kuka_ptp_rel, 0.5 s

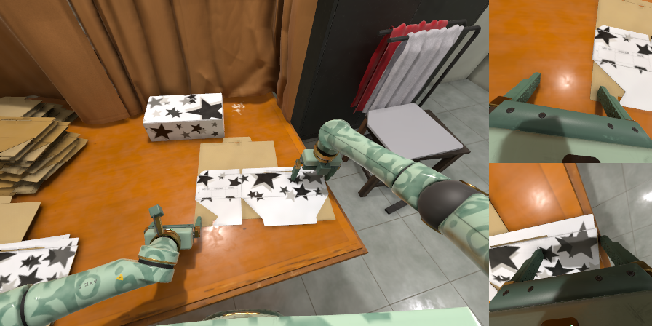R joints 52 27 -58 58 84 -89 49, 538 -253 13, 0 8 -100, 0 -100 -8, 110. L joints 22 40 -72 111 4 -82 106, 395 179 20, 71 5 -70, 1 -100 -5, 109. Torso joints 364. Base. Head -3 53. Camera 131 -4 643, 60 -3 -80, -5 -100 0

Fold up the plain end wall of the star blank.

R: PTP_REL {A1 0.16, A2 -0.25, A3 0.03, A4 -0.58, A5 -0.02, A6 0.09, A7 -0.33}
R: GRIP(110.0)
L: PTP_REL {A1 -0.05, A2 -0.29, A3 -0.19, A4 -1.12, A5 -0.69, A6 0.96, A7 0.12}
L: GRIP(110.0)
